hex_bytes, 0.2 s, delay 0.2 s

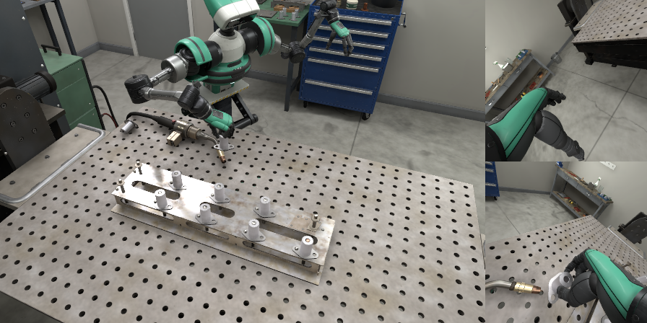R -71 743 1033, -1 98 18, 100 0 3, 15, tips 15 28 124, 14 70 125, 7 45 63, -10 43 56, -22 42 51. L 480 686 1692, 0 100 0, -68 0 73, 96, tips 15 12 123, 21 -106 124, 4 -106 125, -13 -107 122, -28 -104 102. Base. Camera 916, 0 64 77, 100 0 0

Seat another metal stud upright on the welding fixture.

7505DA7B17D47FB8A1FF3800800800800800800800800800800800800800800800800800800800800800000800800800800800800800800800800800800800800800800800800
